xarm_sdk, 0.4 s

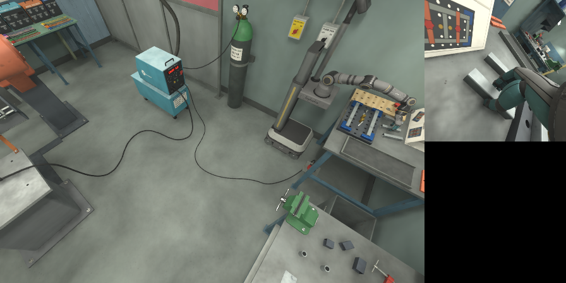R 637 -87 196, 0 0 -100, 25 -97 0, 22, tips 13 21 104, 18 56 105, 4 56 105. Base. Camera 91 -1647 1325, -36 43 -83, 78 62 -2
arm.set_servo_cartesian([637.1, -86.9, 195.8, -179.8, -0.2, 14.2])
arm.set_gripper_position(237)
arm.move_thumb(13.0, 21.0, 104.5)
arm.move_index(17.8, 56.2, 105.4)
arm.move_middle(3.8, 55.9, 105.4)
base.move(0.0, 0.0, 0.0)

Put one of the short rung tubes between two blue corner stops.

arm.set_servo_cartesian([637.7, -87.3, 203.6, -179.8, -0.2, 14.2])
arm.set_gripper_position(47)
arm.move_thumb(16.0, 52.2, 91.3)
arm.move_index(17.0, 35.3, 97.8)
arm.move_middle(3.4, 44.8, 100.7)
